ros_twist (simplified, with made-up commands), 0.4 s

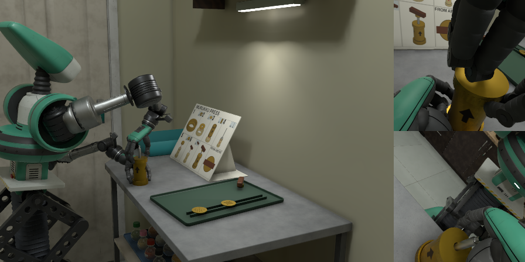R 383 -108 955, 0 2 -100, -100 -9 -1, 52, tips 12 14 124, 25 82 125, 6 79 125, -10 43 56, -22 41 51. L 385 -108 867, -16 -72 -68, -98 22 0, 40, tips 11 -9 124, 16 -83 126, 6 -45 63, -10 -43 56, -22 -42 51. Base. Camera -368 -1594 1424, 56 80 -21, 82 -57 0

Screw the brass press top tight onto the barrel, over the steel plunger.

right_twist: {linear: {x: 0.000, y: 0.001, z: 0.014}, angular: {x: 0.00, y: 0.00, z: 0.18}}
right_gripper: {position: 0.055}
right_thumb: {thumb_x: -0.044, thumb_y: -0.094, thumb_z: 0.021}
right_index: {index_x: 0.012, index_y: 0.057, index_z: 0.009}
right_middle: {middle_x: 0.002, middle_y: 0.049, middle_z: 0.011}
right_ring: {ring_x: 0.000, ring_y: 0.000, ring_z: 0.000}
right_little: {little_x: 0.000, little_y: 0.000, little_z: 0.000}
left_twist: {linear: {x: -0.004, y: -0.001, z: -0.002}, angular: {x: 0.00, y: 0.00, z: 0.00}}
left_gripper: {position: 0.043}
left_thumb: {thumb_x: 0.002, thumb_y: 0.009, thumb_z: 0.000}
left_index: {index_x: 0.000, index_y: -0.012, index_z: -0.001}
left_middle: {middle_x: 0.000, middle_y: 0.001, middle_z: 0.014}
left_ring: {ring_x: -0.001, ring_y: 0.002, ring_z: 0.012}
left_little: {little_x: 0.000, little_y: 0.003, little_z: 0.010}
cmd_vel: {linear: {x: 0.000, y: 0.000}, angular: {z: 0.000}}
